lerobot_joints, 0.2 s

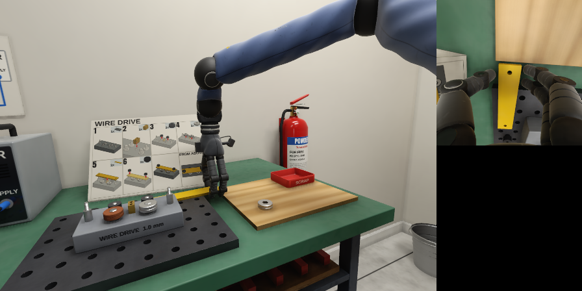R joints 2 124 -16 106 -66 29 -12, 526 -747 13, 3 2 -100, -50 87 0, 55, tips 0 -39 177, 15 37 178, -15 38 178. Torso joints 479. Base. Camera 408 -115 266, 14 -97 -18, -99 -13 -6
{"j1.pos": 2.5, "j2.pos": 123.8, "j3.pos": -16.0, "j4.pos": 106.2, "j5.pos": -65.6, "j6.pos": 28.9, "j7.pos": -12.4, "grip.pos": 36, "thumb_x.pos": 0.0, "thumb_y.pos": -39.5, "thumb_z.pos": 176.7, "index_x.pos": 15.2, "index_y.pos": 37.5, "index_z.pos": 177.6, "middle_x.pos": -15.2, "middle_y.pos": 37.8, "middle_z.pos": 178.0, "t1.pos": 478.6, "forward.pos": 0.0, "left.pos": 0.0, "turn_left.pos": 0.0}

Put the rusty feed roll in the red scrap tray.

{"j1.pos": 2.9, "j2.pos": 125.2, "j3.pos": -15.3, "j4.pos": 105.5, "j5.pos": -66.6, "j6.pos": 30.8, "j7.pos": -13.0, "grip.pos": 36, "thumb_x.pos": 0.0, "thumb_y.pos": -39.4, "thumb_z.pos": 176.8, "index_x.pos": 15.2, "index_y.pos": 37.1, "index_z.pos": 177.6, "middle_x.pos": -15.2, "middle_y.pos": 37.9, "middle_z.pos": 177.9, "t1.pos": 478.7, "forward.pos": 0.0, "left.pos": 0.0, "turn_left.pos": 0.0}
